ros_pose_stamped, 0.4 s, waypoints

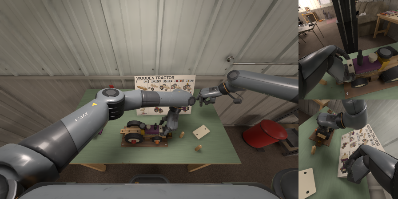R 522 -322 1013, 0 0 -100, 34 94 0, 0, tips 24 44 81, 23 47 124, 6 44 75, -13 40 67. L 392 -75 939, -1 43 -90, 99 13 5, 27, tips 17 -17 124, 26 -76 125, 6 -45 63, -14 -43 57. Base. Head 0 50. Camera 127 0 1527, 64 0 -77, 0 -100 0
right_pose: {position: {x: 0.5222, y: -0.3222, z: 1.0134}, orientation: {x: 0.174, y: 0.985, z: 0.002, w: 0.002}}
right_gripper: {position: 0.0000}
right_thumb: {thumb_x: 0.0238, thumb_y: 0.0442, thumb_z: 0.0806}
right_index: {index_x: 0.0235, index_y: 0.0473, index_z: 0.1239}
right_middle: {middle_x: 0.0056, middle_y: 0.0437, middle_z: 0.0750}
right_ring: {ring_x: -0.0131, ring_y: 0.0403, ring_z: 0.0669}
left_pose: {position: {x: 0.3921, y: -0.0749, z: 0.9389}, orientation: {x: -0.638, y: -0.737, z: -0.165, w: 0.150}}
left_gripper: {position: 0.0273}
left_thumb: {thumb_x: 0.0172, thumb_y: -0.0166, thumb_z: 0.1237}
left_index: {index_x: 0.0262, index_y: -0.0760, index_z: 0.1249}
left_middle: {middle_x: 0.0056, middle_y: -0.0448, middle_z: 0.0633}
left_ring: {ring_x: -0.0135, ring_y: -0.0427, ring_z: 0.0565}
base: {forward: 0.0000, left: 0.0000, turn_left: 0.000}
head: {pan: 0.002, tilt: 0.873}

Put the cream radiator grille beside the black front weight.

right_pose: {position: {x: 0.5218, y: -0.3220, z: 1.0139}, orientation: {x: 0.174, y: 0.985, z: 0.002, w: 0.002}}
right_thumb: {thumb_x: 0.0245, thumb_y: 0.0428, thumb_z: 0.0803}
right_index: {index_x: 0.0235, index_y: 0.0466, index_z: 0.1236}
right_middle: {middle_x: 0.0056, middle_y: 0.0441, middle_z: 0.0753}
right_ring: {ring_x: -0.0130, ring_y: 0.0396, ring_z: 0.0671}
left_pose: {position: {x: 0.3927, y: -0.0749, z: 0.9371}, orientation: {x: -0.637, y: -0.738, z: -0.165, w: 0.149}}
left_gripper: {position: 0.0325}
left_thumb: {thumb_x: 0.0171, thumb_y: -0.0125, thumb_z: 0.1237}
left_index: {index_x: 0.0263, index_y: -0.0795, index_z: 0.1249}
left_middle: {middle_x: 0.0056, middle_y: -0.0449, middle_z: 0.0632}
left_ring: {ring_x: -0.0134, ring_y: -0.0424, ring_z: 0.0569}
base: {forward: 0.0004, left: 0.0000, turn_left: 0.000}
head: {pan: 0.002, tilt: 0.886}
